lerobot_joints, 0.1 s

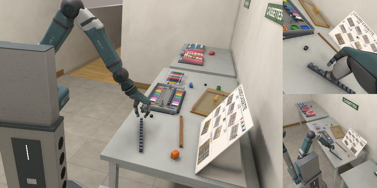R joints 93 23 125 -5 0, 50 -500 68, 0 0 -100, -5 -100 0, 11, tips 15 29 124, 15 65 126, 7 44 74. Torso joints 616. Base. Camera -1004 -524 656, 91 3 -41, 7 -100 7
{"j1.pos": 92.8, "j2.pos": 23.0, "j3.pos": 125.0, "j4.pos": -4.9, "j5.pos": 0.2, "grip.pos": 11, "thumb_x.pos": 15.0, "thumb_y.pos": 28.8, "thumb_z.pos": 124.4, "index_x.pos": 15.4, "index_y.pos": 64.8, "index_z.pos": 125.7, "middle_x.pos": 6.6, "middle_y.pos": 43.8, "middle_z.pos": 73.9, "t1.pos": 615.7, "forward.pos": 0.0, "left.pos": 0.0, "turn_left.pos": 0.0}

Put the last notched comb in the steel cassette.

{"j1.pos": 92.7, "j2.pos": 23.0, "j3.pos": 124.9, "j4.pos": -4.9, "j5.pos": 0.2, "grip.pos": 11, "thumb_x.pos": 15.3, "thumb_y.pos": 28.3, "thumb_z.pos": 124.5, "index_x.pos": 15.3, "index_y.pos": 65.4, "index_z.pos": 124.9, "middle_x.pos": 6.6, "middle_y.pos": 43.4, "middle_z.pos": 73.6, "t1.pos": 615.7, "forward.pos": -41.7, "left.pos": -0.4, "turn_left.pos": 1.4}
